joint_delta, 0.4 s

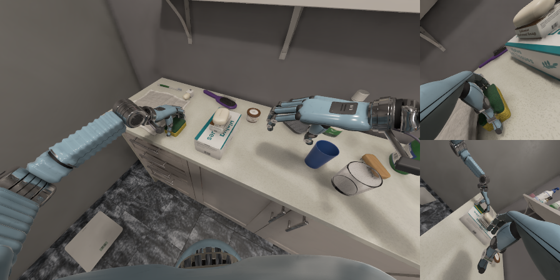R joints 1 57 32 134 91 -79 -28, 389 -254 1062, 25 -10 -96, 57 82 6, 92, tips 16 35 127, 25 143 128, 6 143 128, -11 143 123, -28 147 106. L joints 42 51 -38 99 49 -51 18, 609 130 902, 0 0 -100, -88 48 0, 91, tips 16 -34 127, 25 -142 127, 6 -142 127, -11 -140 122, -28 -141 106. Torso joints 403. Camera 120 -4 1357, 65 -4 -76, -6 -100 0

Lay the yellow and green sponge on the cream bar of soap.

R500500500500500500500501t500500501i500500500m500500500r500500500l500500500 L503502501502503496501491t500495501i500504501m500502501r500504500l500502500
